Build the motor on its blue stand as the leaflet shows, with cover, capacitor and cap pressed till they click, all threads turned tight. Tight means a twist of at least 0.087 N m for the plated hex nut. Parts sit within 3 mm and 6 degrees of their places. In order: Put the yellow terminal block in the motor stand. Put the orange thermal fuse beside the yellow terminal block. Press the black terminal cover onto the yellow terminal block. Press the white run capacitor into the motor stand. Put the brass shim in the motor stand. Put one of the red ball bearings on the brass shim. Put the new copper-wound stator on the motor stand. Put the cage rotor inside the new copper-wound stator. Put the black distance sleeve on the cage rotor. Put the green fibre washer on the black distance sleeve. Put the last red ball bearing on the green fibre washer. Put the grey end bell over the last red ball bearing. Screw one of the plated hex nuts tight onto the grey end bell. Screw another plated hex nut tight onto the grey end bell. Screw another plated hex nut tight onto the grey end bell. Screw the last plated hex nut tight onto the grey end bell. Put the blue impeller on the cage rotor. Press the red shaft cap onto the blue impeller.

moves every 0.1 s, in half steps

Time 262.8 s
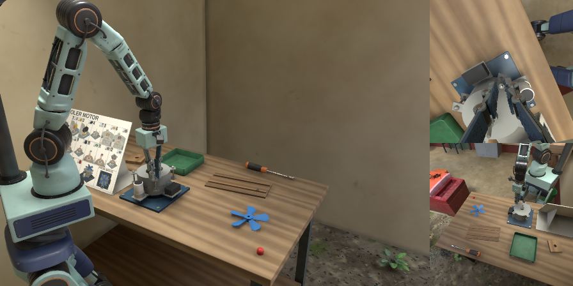C523 R441651536501600500430501429016e407512491

R500500500500500500491
hold
hold
hold
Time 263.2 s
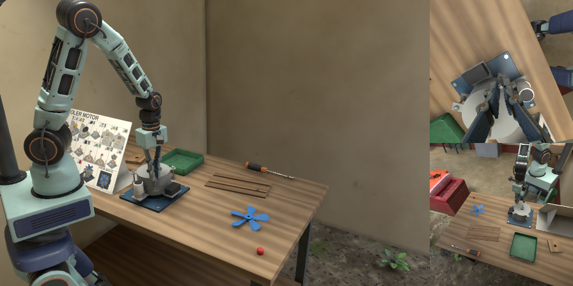C523 R441651536501600500430501429010e408512491

hold
R500500500500500500497
hold
hold
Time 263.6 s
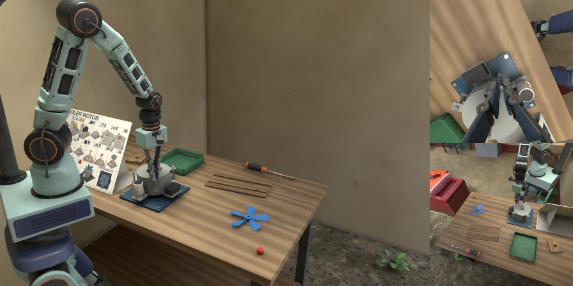C523 R441651536501600500430501429009e408512491

R500500500500548500500
R500500500500594500500
R500500500500608500500
R500500500500610500500
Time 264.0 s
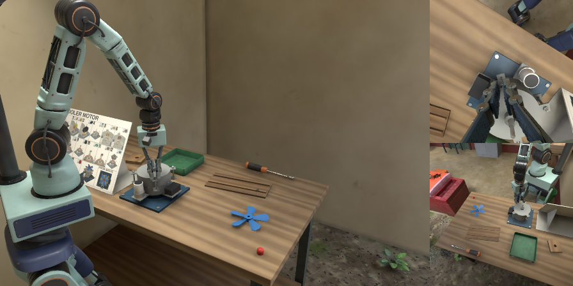C523 R441651536501600500403501476009e406512494

R500500500500610500500
R500500500500612500500
R500500500500610500500
R500500500500610500500
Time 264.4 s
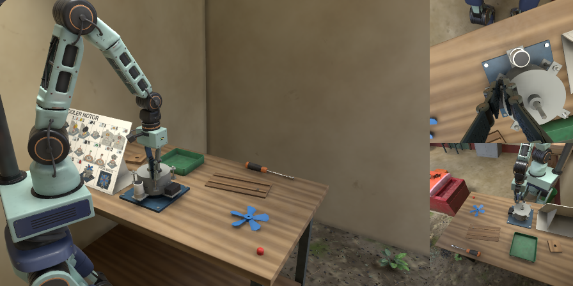C523 R441651536501600500424500565009e403511497

R500500500500610500500
R500500500500610500500
R500500500500608500500
R500500500500610500500
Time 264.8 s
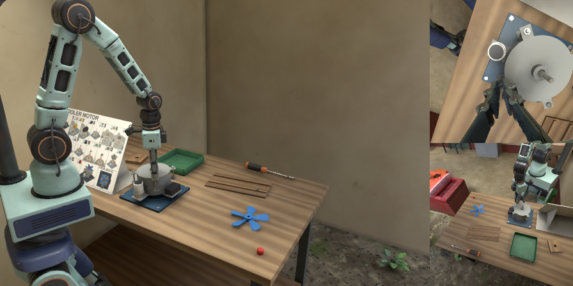C523 R441651536501600500486500599009e401511499

R500500500500612500500
R500500500500610500500
R499500502500610500500e495500504
R499500502500612500500
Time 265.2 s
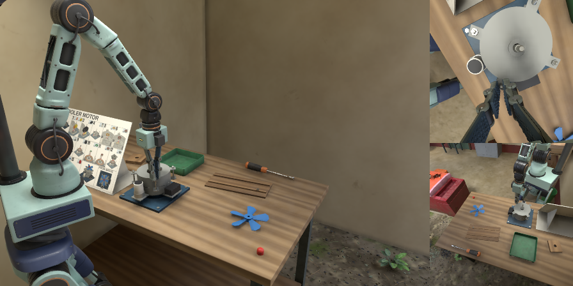C523 R441651536500600500573500569009e399511501

R499500502501610498500
R499500502500608497500
R499500502500610500500
R502500501500602500508
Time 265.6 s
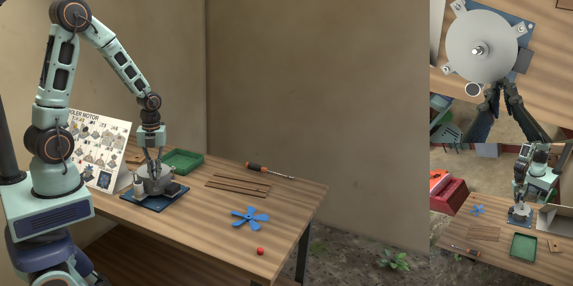C523 R441651536501600500600499493009e397511503

R502500501500564500500
R502500501500522500500
hold
R498500499500492500500
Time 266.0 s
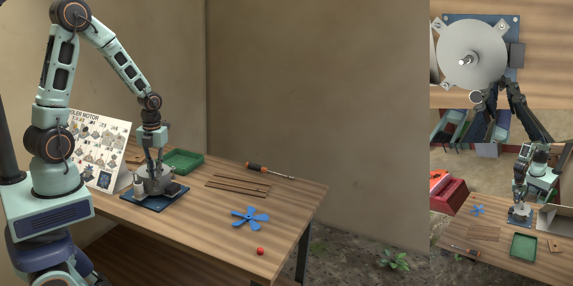C523 R441651536500600500597500475017e397512505

R497500500500452500500
R500500500500412500500
R500500500500394500500
R500500500500390500500
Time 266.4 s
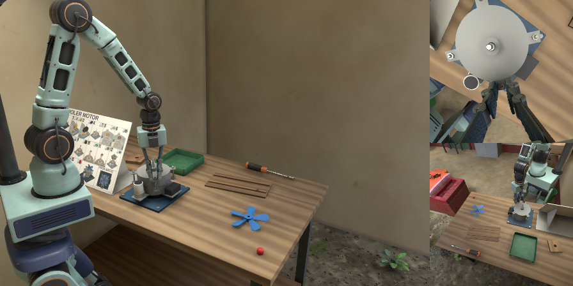C523 R441651536501600500592499539017e398511503

R500500500500390500500
R500500500500390500500
R500500500499390502500
R500500500499388502500
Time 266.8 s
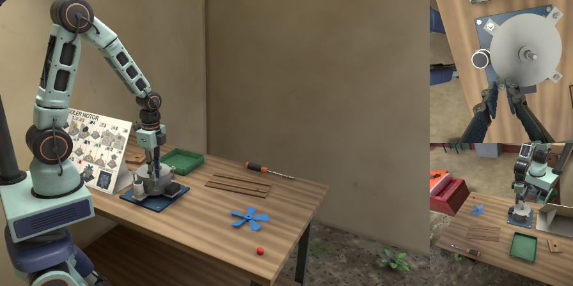C523 R441651536501600500533500594017e399511501

R500500500500390500500
R500500500500388500500
R500500500499390502500
R500500500499390502500
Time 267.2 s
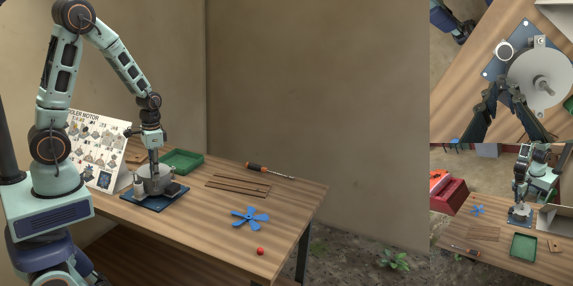C523 R441651536501600500452501588017e401511498

R500500500500390500500
R500500500500390500500
R500500500500390500500
R500500500499392502500
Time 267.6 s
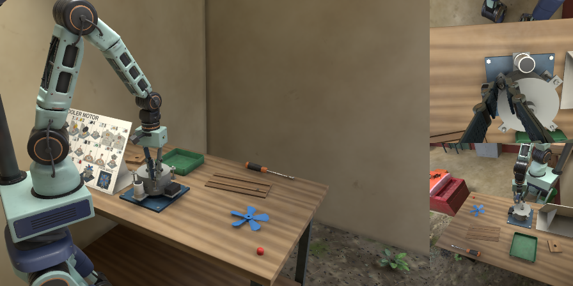C523 R441651536501600500406501533017e403512496

R500500500499388502500e518504481
R500500500500388500500
R501500498502392501500
R500500500500398500500
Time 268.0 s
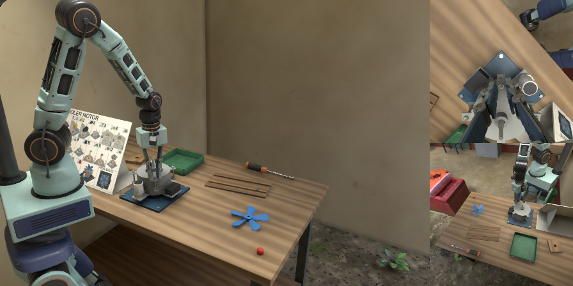C523 R441651536501600500418501443017e407512492

R502500501500438500500
R499500502500478500500
hold
R500500500500500500490
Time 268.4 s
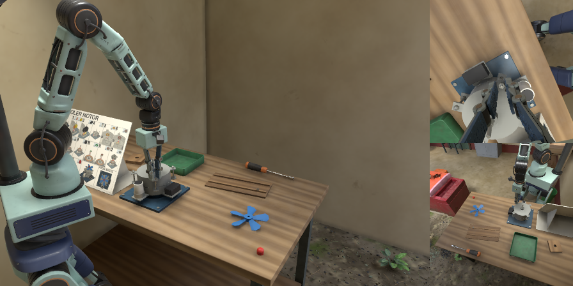C523 R441651536501600500430501429017e408513491

hold
hold
hold
hold
hold
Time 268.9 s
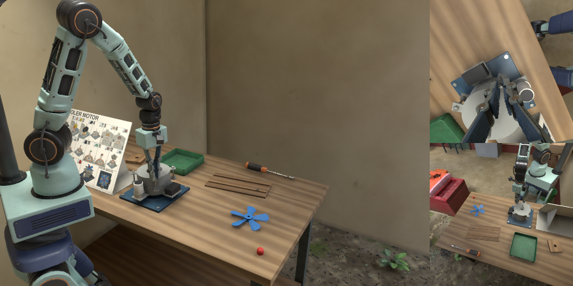C523 R441651536501600500430501429009e408513491

R500500500500548500500
R500500500500594500500
R500500500500608500500
R500500500500608500500
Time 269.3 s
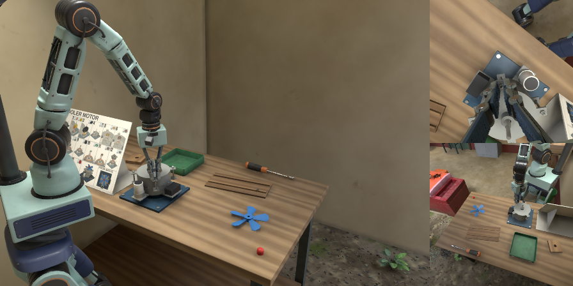C523 R441651536501600500403501477009e406512493

R500500500500608500500
R500500500500610500500
R500500500500612500500
R500500500500610500500
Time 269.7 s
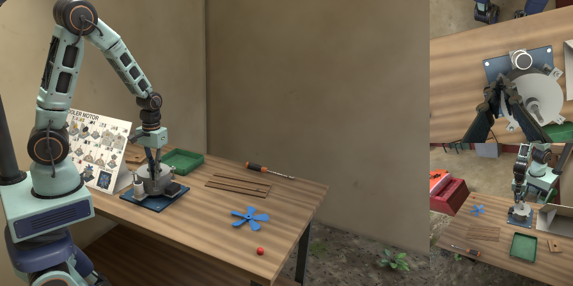C523 R441651536501600500417500556009e403512496

R500500500500610500500
R500500500500612500500
R500500500500610500500
R500500500500610500500
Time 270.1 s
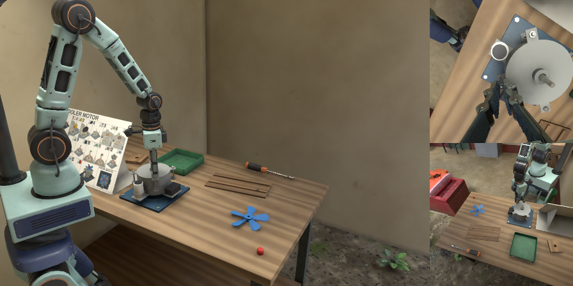C523 R441651536500600500487500599009e401512499

R500500500498610499500
R499500502498610499500
R499500502501608498500
R500500500501610498500
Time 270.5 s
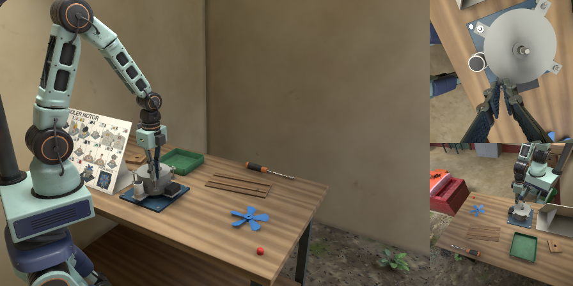C523 R441651536501600500565499576009e399511502

R500500500500610500500
R499500502500610500500
R499500502501610498500
R500500500501602498507
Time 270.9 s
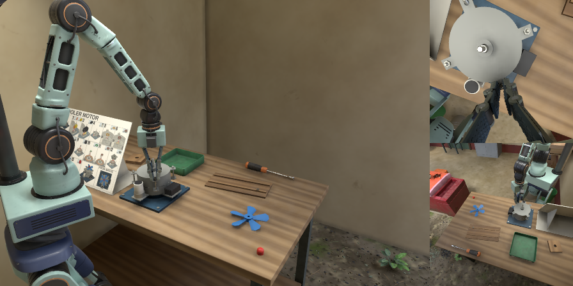C523 R441651536501600500600499503009e397512504

R502500501500564500500
R502500501500520500500
hold
R498500499500492500500
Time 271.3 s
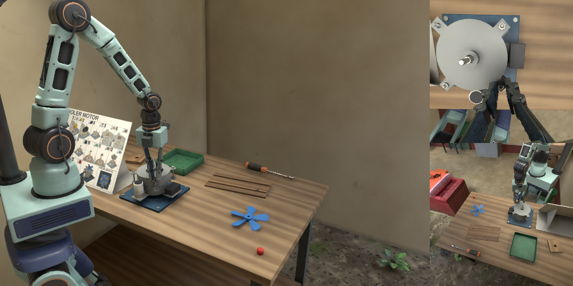C523 R441651536501600500597499474016e396512505

R498500499500454500500e510498490
R500500500500412500500
R500500500500394500500
R499500502500390500500
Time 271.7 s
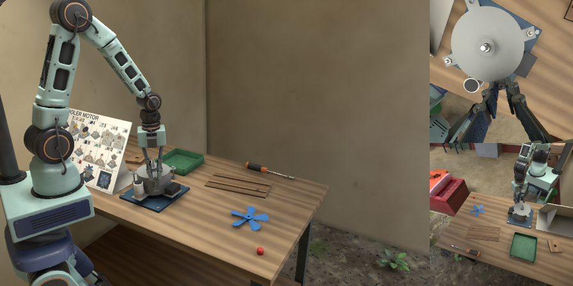C523 R441651536501600500596499529016e398511503

R500500500500390500500
R501500498499392502500
R500500500499390502500
R500500500500390500500
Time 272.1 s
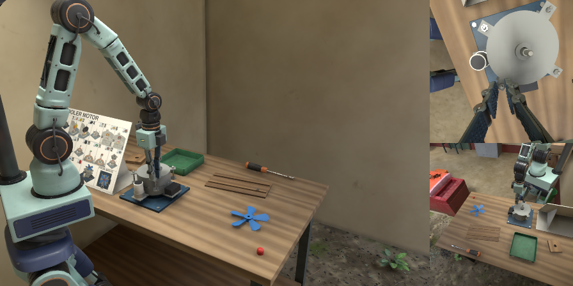C523 R441651536501600500551500586016e400511501

R500500500500392500500
R500500500500390500500
R500500500499390502500
R500500500499390502500
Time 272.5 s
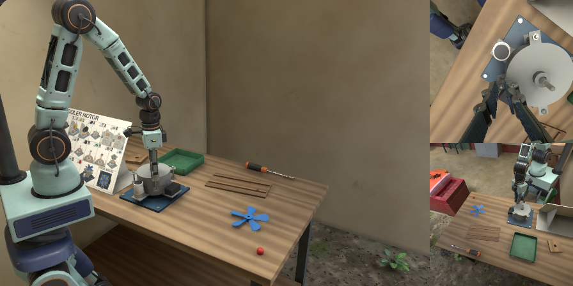C523 R441651536501600500470500596016e402511498

R502500501500390500500
R500500500500390500500
R498500499500392500500
R500500500500390500500
